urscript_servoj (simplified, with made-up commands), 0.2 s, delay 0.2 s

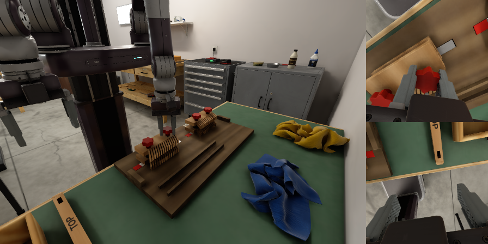R joints 26 17 34 121 2 7 -27, 300 -304 206, 1 0 -100, -1 -100 0, 94. L joints -31 45 36 86 -1 13 167, 376 2 94, -1 1 -100, 69 72 0, 33. Torso joints 827. Base. Camera 755 -355 395, -58 68 -46, 76 64 -1
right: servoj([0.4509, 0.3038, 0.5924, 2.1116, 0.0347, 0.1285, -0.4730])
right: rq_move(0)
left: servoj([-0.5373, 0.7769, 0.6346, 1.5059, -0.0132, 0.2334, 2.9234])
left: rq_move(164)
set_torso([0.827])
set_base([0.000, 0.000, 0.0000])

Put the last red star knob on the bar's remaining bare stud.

right: servoj([0.4505, 0.3049, 0.5920, 2.1105, 0.0339, 0.1294, -0.4716])
left: servoj([-0.5314, 0.7865, 0.6338, 1.4984, -0.0100, 0.2319, 2.9142])
left: rq_move(255)
set_base([0.000, 0.000, 0.0001])
